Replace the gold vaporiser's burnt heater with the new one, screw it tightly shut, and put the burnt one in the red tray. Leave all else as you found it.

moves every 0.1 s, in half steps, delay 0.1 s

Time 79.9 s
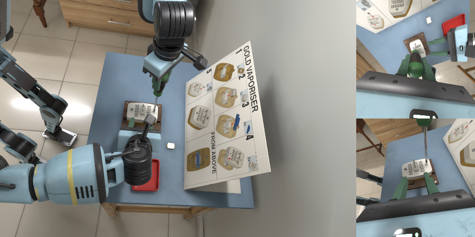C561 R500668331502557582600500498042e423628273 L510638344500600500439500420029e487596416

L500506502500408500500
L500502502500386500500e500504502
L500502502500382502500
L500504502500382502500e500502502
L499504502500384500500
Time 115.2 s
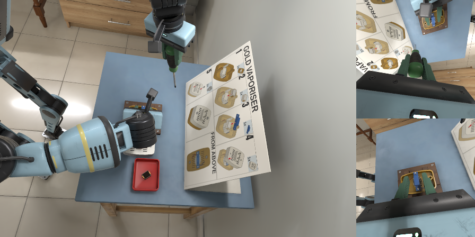C561 R501675346501572570600499498033e428627282 L517624357521597508417514555029e487586426

R501458454
R498478426
R498494410
R498504410
R498512418
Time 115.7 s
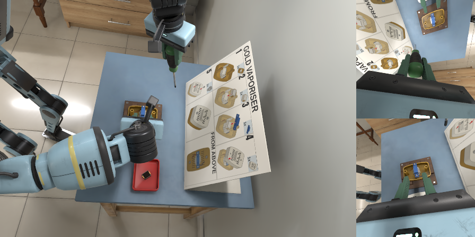C561 R500667332502572570600499498033e425623273 L517624357521597508417514555029e487586426

R500518424
R500518434
R499516445
R499512461
R499508478
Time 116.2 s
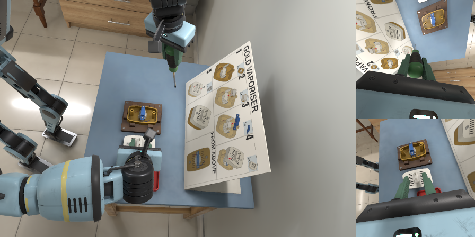C561 R500670312502571570600499498033e423623268 L517624357521597508417514555029e487586426

R500504492
hold
R500500500
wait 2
R499510511
R499522523
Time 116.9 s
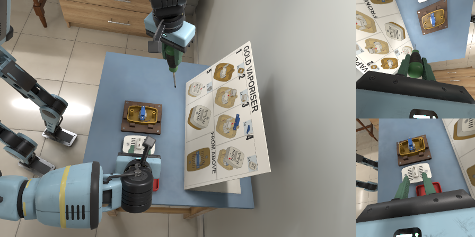C561 R500672309501572570600500498033e423623268 L517624357521597508417514555029e487586426

R498534533
R498536535
R498534532
R502524524
R501514514
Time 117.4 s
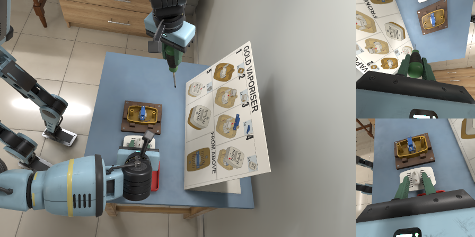C561 R500679317501572570600500499033e423627272 L517624357521597508417514555029e487586426

R500506506
hold
R500502500
hold
hold
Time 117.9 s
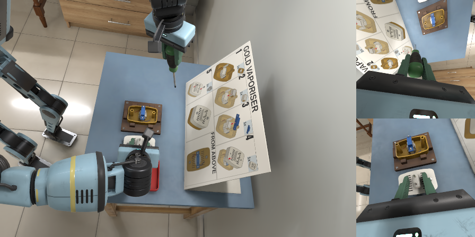C561 R500682319501572570600499498033e423628273 L517624357521597508417514555029e487586426

hold
R500498500500500500466
hold
hold
hold
hold
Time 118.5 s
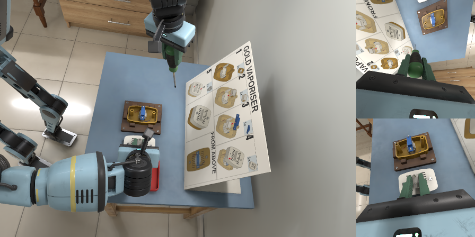C561 R500681319501572570600500498017e423628274 L517624357521597508417514555029e487586426

hold
R500490500
R500472500
R500450500
R500432500
R501430514
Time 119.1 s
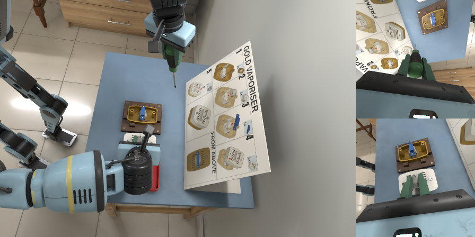C561 R500672319502572570600499498016e423624270 L517624357521597508417514555029e487586426

R501444539
R501466570
R503484594
R504496600
R505500594500502500500e520496540
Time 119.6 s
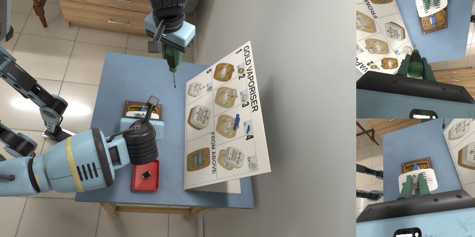C561 R500663335501572570600500499016e425622272 L517624357521597508417514555029e487586426

R502510567
R502518533
R500520506
R500510498
hold
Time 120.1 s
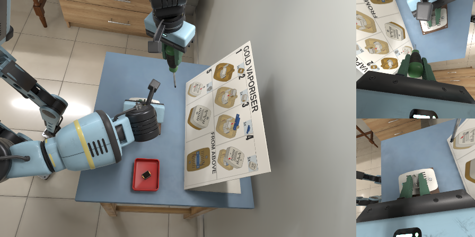C561 R501667347502572570600500497016e428622280 L517625357521597508417514555029e487586426

hold
hold
R500500500
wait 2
R498502500
R498504500500498500500
R500510500
R500516500
R500520500
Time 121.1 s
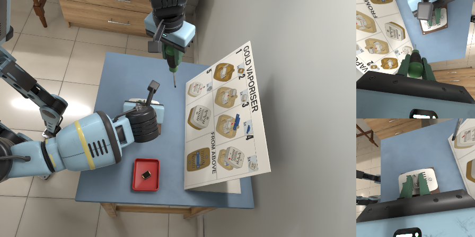C561 R501668347501572570600500498016e428623280 L517624357521597508417514555029e487586426

R500520500
R500520500
R500522500
R500516500
R500508500
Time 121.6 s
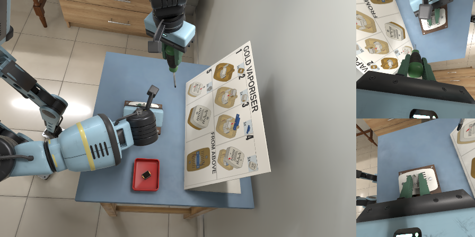C561 R501674347501571570600500498017e428626282 L517624357521597508417514555029e487586426

hold
R500504500
hold
hold
R500504500500500500525
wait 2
